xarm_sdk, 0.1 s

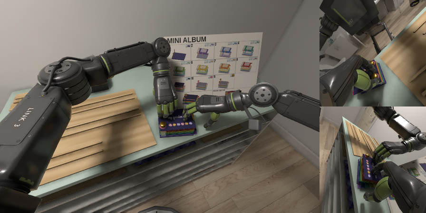R 439 -97 850, 7 26 -96, 18 95 27, 67, tips 15 6 124, 23 88 125, 6 88 125, -10 40 66, -21 39 59. L 459 39 866, -2 -2 -100, 96 27 -2, 15, tips 18 -31 124, 21 -60 125, 4 -61 125, -13 -55 122, -28 -58 109. Base. Head 6 46. Camera 99 7 1265, 70 7 -72, 10 -100 0
right.set_servo_cartesian([439.3, -97.3, 849.6, 164.5, 1.2, 169.1])
right.set_gripper_position(595)
right.move_thumb(15.2, 5.8, 124.4)
right.move_index(23.3, 87.8, 124.9)
right.move_middle(6.2, 88.0, 125.4)
right.move_ring(-9.7, 40.1, 65.7)
right.move_little(-21.1, 38.8, 59.5)
left.set_servo_cartesian([459.0, 39.4, 866.3, -178.8, 1.0, 105.9])
left.set_gripper_position(133)
left.move_thumb(18.1, -30.5, 124.0)
left.move_index(21.5, -60.1, 125.2)
left.move_middle(3.9, -60.9, 125.1)
left.move_ring(-12.5, -55.5, 121.5)
left.move_little(-27.9, -57.5, 109.2)
base.move(0.0, 0.0, 0.0)
head.move(5.7, 45.8)

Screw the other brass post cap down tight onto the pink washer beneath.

right.set_servo_cartesian([437.2, -100.7, 830.0, 167.9, 0.0, 169.2])
right.set_gripper_position(463)
right.move_thumb(15.2, 5.8, 124.5)
right.move_index(23.3, 87.9, 124.9)
right.move_middle(5.2, 75.9, 127.6)
right.move_ring(-9.8, 40.3, 65.5)
right.move_little(-20.8, 38.8, 59.5)
left.set_servo_cartesian([460.1, 38.7, 863.8, -178.8, 0.9, 109.4])
left.set_gripper_position(183)
left.move_thumb(18.1, -27.5, 124.0)
left.move_index(21.5, -65.1, 125.2)
left.move_middle(3.9, -64.9, 125.1)
left.move_ring(-12.5, -60.5, 121.5)
left.move_little(-27.9, -62.5, 109.2)
base.move(0.0, -0.1, 0.0)
